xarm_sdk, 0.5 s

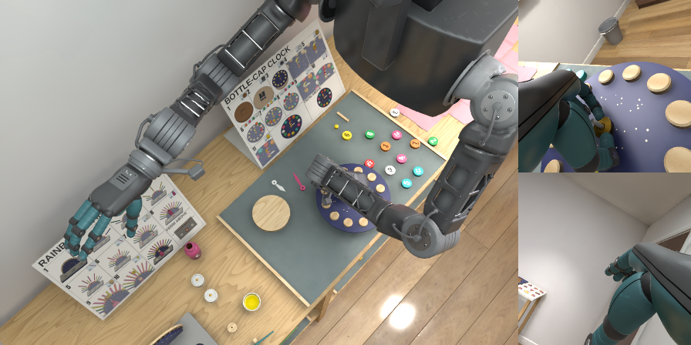R 747 -83 649, 72 16 -67, 67 6 74, 96, tips 15 -12 123, 21 106 124, 4 106 125, -13 107 122. L 165 61 41, 0 0 -100, 78 -62 0, 9, tips 18 -30 107, 18 -63 108, 7 -45 62, -10 -43 56. Base. Camera 677 313 1439, -24 -34 -91, -71 70 -8
right.set_servo_cartesian([747.1, -83.5, 649.0, 132.4, -3.6, 99.1])
right.set_gripper_position(850)
right.move_thumb(15.0, -12.1, 123.0)
right.move_index(21.1, 105.7, 124.2)
right.move_middle(4.0, 106.4, 125.3)
right.move_ring(-12.5, 106.7, 121.6)
left.set_servo_cartesian([165.2, 60.6, 40.8, 179.8, -0.2, 51.4])
left.set_gripper_position(80)
left.move_thumb(17.9, -29.7, 106.7)
left.move_index(18.4, -62.9, 108.2)
left.move_middle(6.7, -44.6, 62.5)
left.move_ring(-10.0, -42.6, 56.2)
base.move(0.0, 0.0, 0.0)

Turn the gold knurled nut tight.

right.set_servo_cartesian([747.0, -83.4, 648.9, 132.5, -3.7, 99.1])
right.move_thumb(14.9, -12.0, 123.1)
right.move_index(21.1, 105.6, 124.3)
right.move_ring(-12.6, 106.7, 121.6)
left.set_servo_cartesian([165.2, 61.1, 41.8, 180.1, -0.4, 14.7])
left.set_gripper_position(0)
left.move_thumb(18.4, -42.7, 100.1)
left.move_index(20.6, -48.7, 100.8)
left.move_middle(6.7, -44.6, 62.4)
left.move_ring(-9.9, -42.6, 56.1)
